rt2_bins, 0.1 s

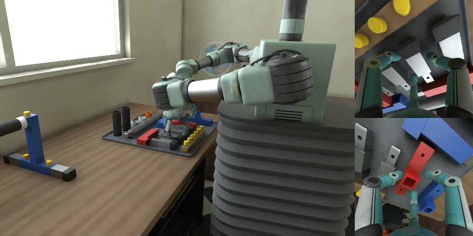R 436 -384 860, 0 1 -100, -11 -99 -1, 55, tips 0 -36 147, 31 18 147, -31 18 147. L 429 -195 829, 0 0 -100, 14 99 0, 62, tips 0 39 147, 34 -20 147, -34 -20 147. Base. Camera 132 866 1280, 24 -92 -32, -96 -26 2

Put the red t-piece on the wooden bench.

0 128 126 125 128 128 128 155 128 128 128 128 128 128 128 128 128 128 128 128 128 128 128 143 128 128 128 128 128 128 128 128 128 128 128 128
